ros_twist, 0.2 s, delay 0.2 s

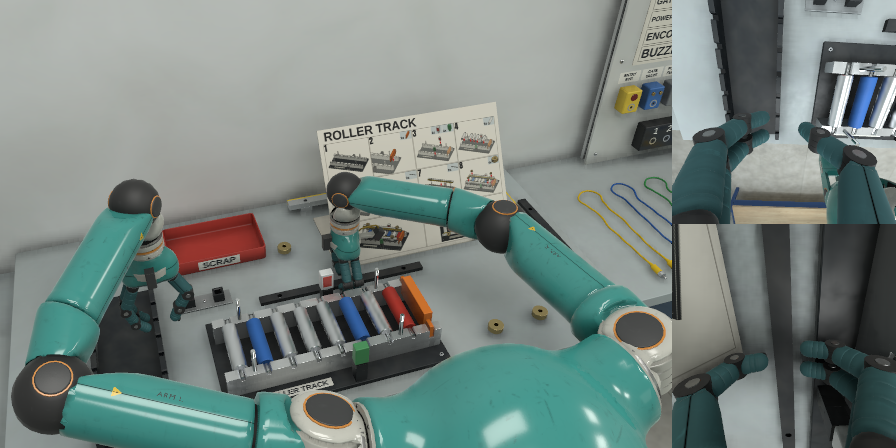R 599 27 9, 0 0 -100, -100 0 0, 31, tips 0 -24 129, 12 24 131, -12 23 131. L 447 403 172, 0 0 -100, 0 -100 0, 31, tips 0 25 145, 12 -24 147, -12 -24 147. Base. Camera -404 377 1003, 75 -25 -62, -31 -95 0

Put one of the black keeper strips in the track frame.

right_twist: {linear: {x: 0.000, y: -0.002, z: -0.003}, angular: {x: 0.00, y: 0.00, z: 0.00}}
right_gripper: {position: 0.017}
right_thumb: {thumb_x: 0.000, thumb_y: 0.007, thumb_z: 0.000}
right_index: {index_x: 0.000, index_y: -0.015, index_z: -0.002}
right_middle: {middle_x: 0.000, middle_y: -0.022, middle_z: -0.002}
left_twist: {linear: {x: 0.000, y: 0.000, z: 0.000}, angular: {x: 0.00, y: 0.00, z: 0.00}}
left_gripper: {position: 0.032}
left_thumb: {thumb_x: 0.000, thumb_y: 0.000, thumb_z: 0.000}
left_index: {index_x: 0.000, index_y: 0.000, index_z: 0.000}
left_middle: {middle_x: 0.000, middle_y: 0.000, middle_z: 0.000}
cmd_vel: {linear: {x: 0.000, y: 0.000}, angular: {z: 0.00}}
